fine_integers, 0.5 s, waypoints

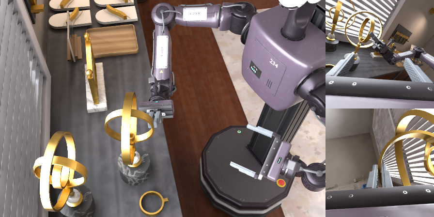R 599 5 329, 53 72 45, 84 -51 -17, 7. L 417 218 358, 50 -86 -8, -77 -48 42, 110. Camera 875 539 1223, -30 -51 -81, -87 49 1
59942,528,32920,-12052,-4663,-17754,653,41742,21781,35844,17265,-5390,12352,11000

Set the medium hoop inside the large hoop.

59979,441,32482,-12045,-4695,-17869,18,41755,21807,35824,17257,-5388,12347,11000
